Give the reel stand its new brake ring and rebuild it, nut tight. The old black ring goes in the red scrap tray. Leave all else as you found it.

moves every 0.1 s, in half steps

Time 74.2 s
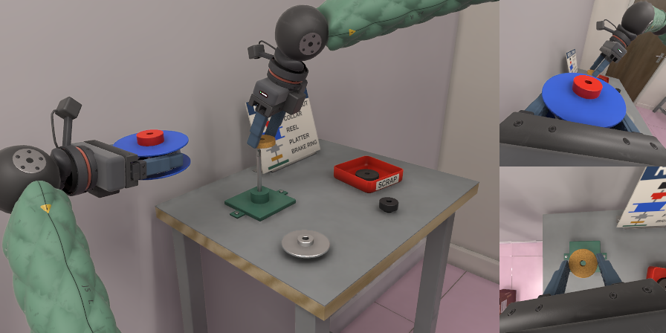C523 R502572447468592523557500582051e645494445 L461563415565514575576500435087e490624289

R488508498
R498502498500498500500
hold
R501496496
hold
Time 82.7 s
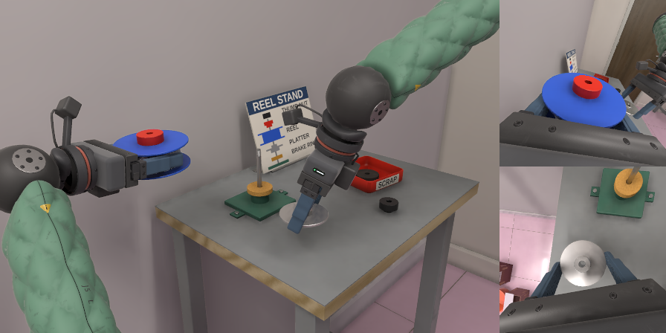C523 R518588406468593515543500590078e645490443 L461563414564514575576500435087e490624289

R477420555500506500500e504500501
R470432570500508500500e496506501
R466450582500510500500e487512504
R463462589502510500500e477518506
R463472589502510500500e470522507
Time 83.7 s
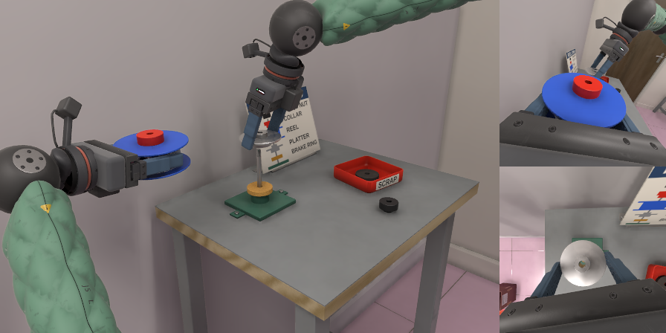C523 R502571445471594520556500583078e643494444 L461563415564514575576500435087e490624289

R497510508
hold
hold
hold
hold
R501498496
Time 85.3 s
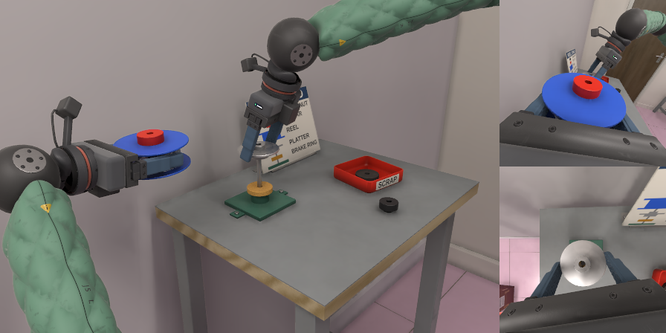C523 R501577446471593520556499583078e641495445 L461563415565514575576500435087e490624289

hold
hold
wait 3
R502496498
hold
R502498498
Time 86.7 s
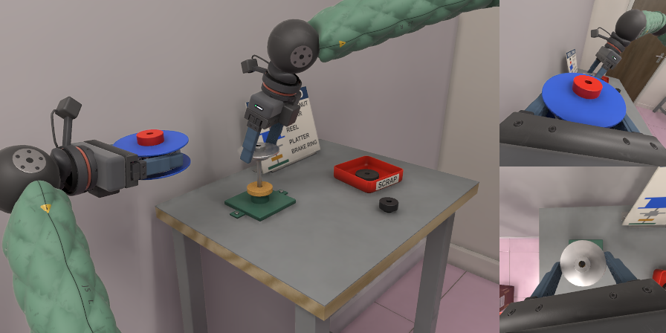C523 R501578446471594520556500583078e641495445 L461563415565514575576500435087e490624289

hold
R501510496
R503524496
R502540498
R501548496
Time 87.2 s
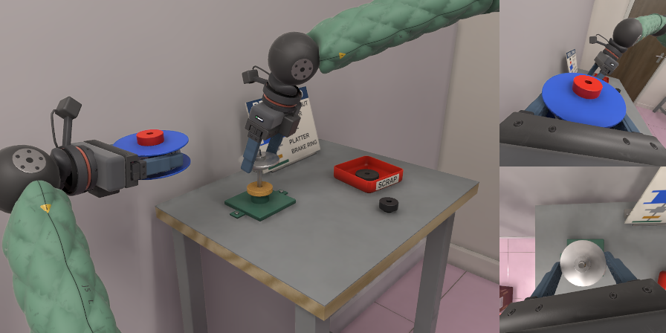C523 R501584447471593520556500583078e640497446 L461563415564514575576500435087e490624289

R501548496e472534512
R503544496e474534512
R502530498
R501520496500500500517
R501508496
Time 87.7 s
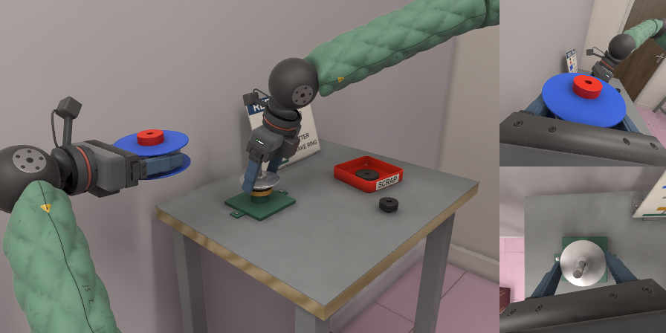C523 R501594446471594520556500583089e638501447 L461563415564514575576500435087e490624289

hold
hold
hold
hold
R505478497500498500500
R511462496500490498500
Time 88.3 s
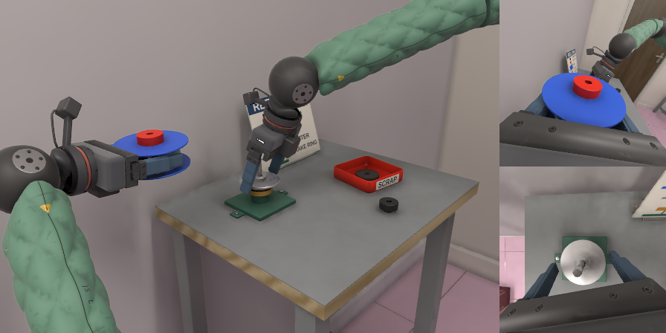C523 R502591446471594519555500584095e638500447 L461563415565514575576500435087e490624289

R532456491503472494500
R553464486506452491490e543522521 L504496499
R567476485506440489500 L515496507500502500500
R571486485506434487482 L529496519
R576494484507428485500 L545496534500504500500
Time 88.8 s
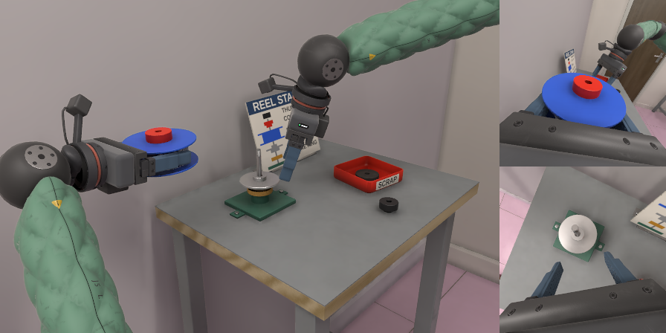C523 R517585443472596510509492599077e653502451 L465563418565514574575500434087e491624291

R576498482505428485492e549538524 L559496546500506500500
R574502482505430485500e543542523 L572496554502508500500
R576504482507428485492e541538521 L581496562502510500500
R578502482507428485500e537512508 L585496565500510500500
R578502484507430485489e533496499 L583494562500510500500
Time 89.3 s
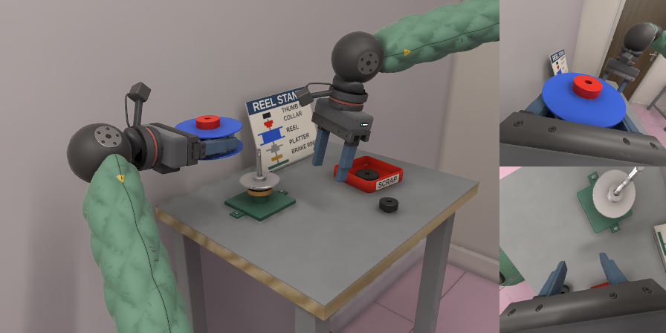C523 R536587440482598500446490584052e669508456 L485563434571514569569500428087e497623302

R576502482506430487500 L583498560500508500500
R576504484507430485500 L579502560500508500500
R577510486507430485500 L574510555500508500500e540496553
R575514486507432485500 L560518544500506498500
R569520487504436487500 L536522526500504498500
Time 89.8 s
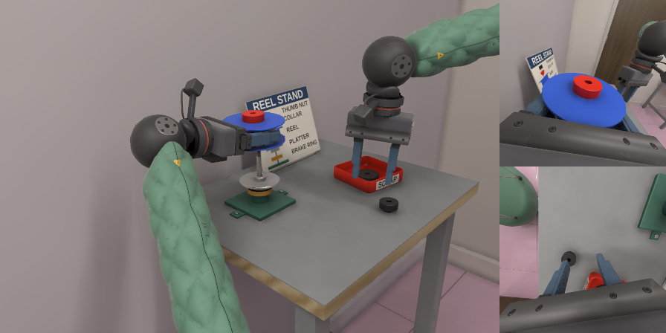C523 R556590437495600499407495536050e681511456 L504567448576514564564500424087e506623314

R557526489504446488500e516530511 L517522509
R538532492503464492500e505524509 L504514501
R521532495503482494500e491510505 L500504498
R507516497500494498500e486496500
hold
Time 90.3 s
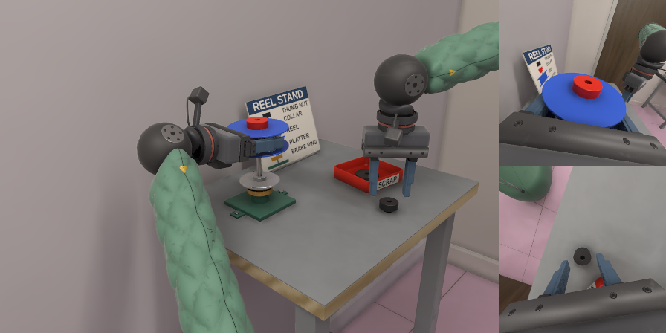C523 R563597436500600500401500513050e685514457 L505570449576514563564500423087e508625314

R501496496500500500500
hold
hold
hold
R500496498 L501510496
L503526496
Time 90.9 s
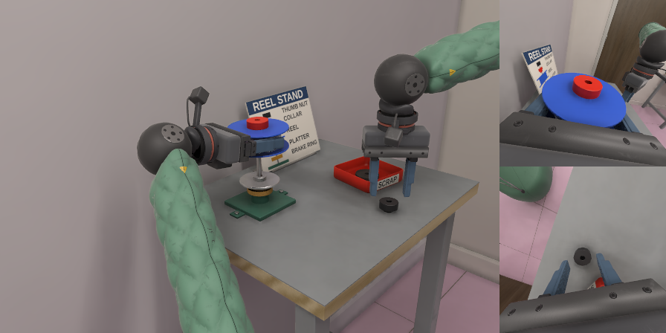C523 R563597435500600500401500513050e685513457 L505570449576514563564500423087e508625314

L500534498
L500532498
L501528496
L501522496
L501510496
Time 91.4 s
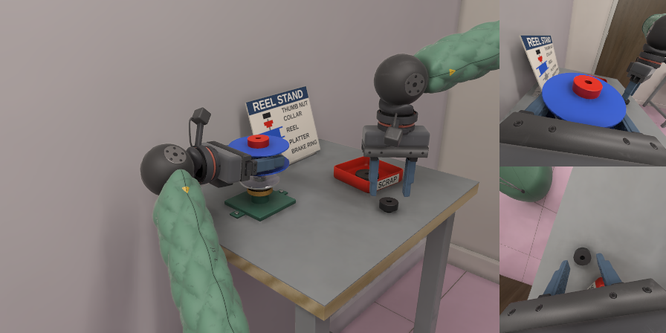C523 R563597436500600500401500513050e685513457 L505579449576514563564500423087e509630312

hold
hold
hold
L500502498
L500510500
L500514498
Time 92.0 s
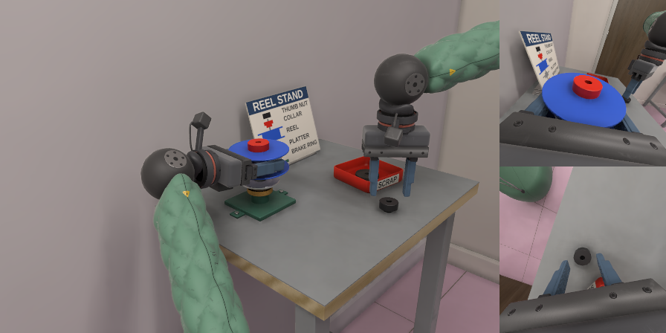C523 R563597436500600500401500513050e685513457 L505581449576514563564500423087e510630312

L501510496
L501504496
hold
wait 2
L500496498
L500498498
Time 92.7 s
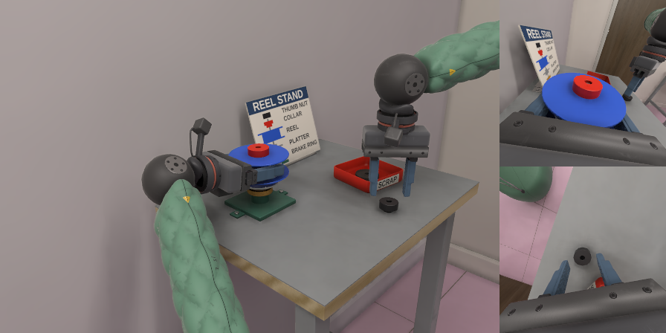C523 R563597436500600500401500513050e685513457 L505584449576514563564500423087e510631311

L501502496
L501506496
L501506496
L500506498
L500506498
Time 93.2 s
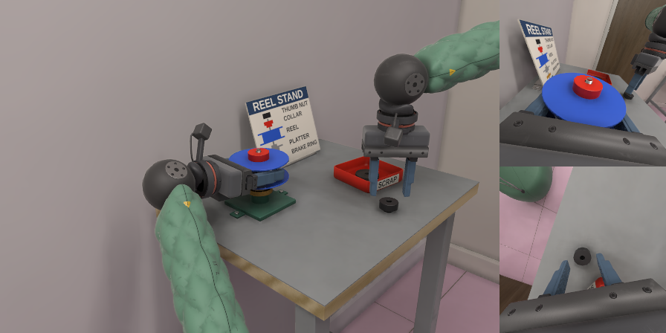C523 R563597436500600500401500513050e685513457 L505586449576514563564500423087e510633311

L500506498
hold
hold
L501498496500500500523
hold
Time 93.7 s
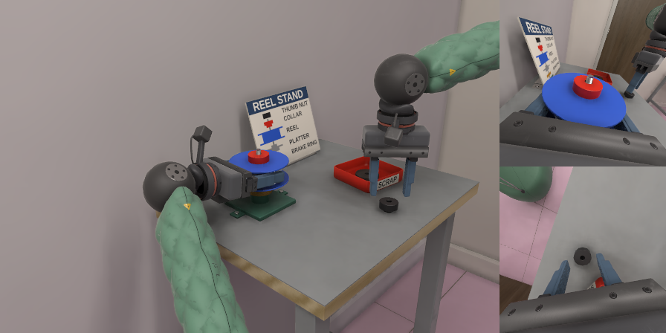C523 R563597436500600500401500513050e685513457 L505587449576514563564500423098e511633311

hold
hold
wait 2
L488496486
L472496473e494496497
L452496458
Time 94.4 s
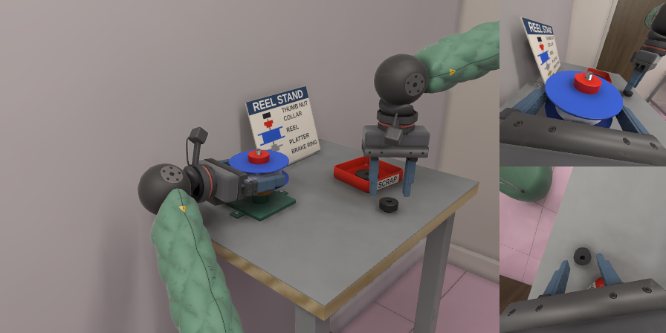C523 R563597436500600500401500513050e685513457 L502587447576514563564500423110e510633309

L441496450
L436496445
L434492443
L429480438e469484477
L426466435e467476478
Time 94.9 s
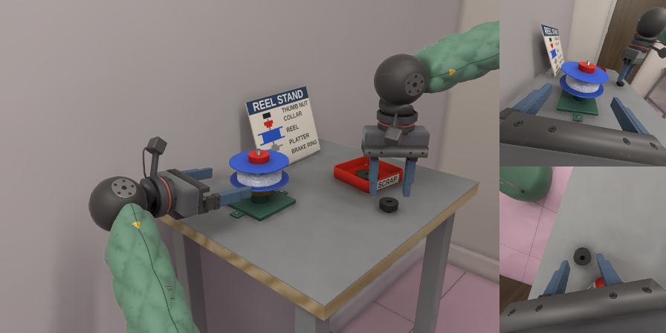C523 R563597435500600500401500513050e685513457 L485586433576514564564500423110e502632301

L428446435e462464482
R500498498 L435432441e462454486
R501512496 L442428446e465452492
R503526496 L451434453
R503532496 L463450466
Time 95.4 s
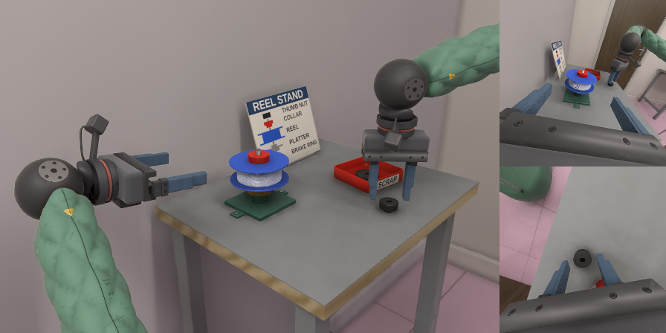C523 R563600435500600500401500513050e685514457 L468571419576514563564500423110e493623295

R500526498e479500503 L475464478
R500514498e480494499 L488482486
R501504496
hold
R500496498500500500480
